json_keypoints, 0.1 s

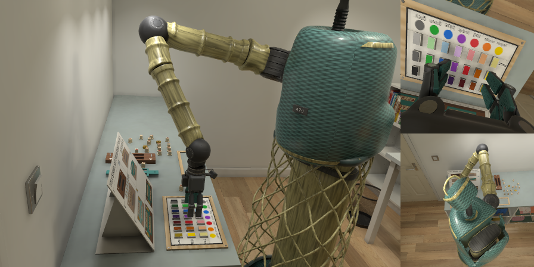R 535 -169 86, 0 1 -100, 56 83 1, 77. Base. Camera 1267 560 799, -66 -65 -37, -73 68 9
{"arm": {"points": [534.6, -170.0, 206.5, 507.8, -209.3, 86.1, 562.5, -129.3, 86.8]}, "base": [0.0, 0.0, 0.000]}

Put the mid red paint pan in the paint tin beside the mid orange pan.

{"arm": {"points": [525.2, -163.1, 233.2, 488.5, -216.8, 112.8, 562.9, -108.0, 113.7]}}
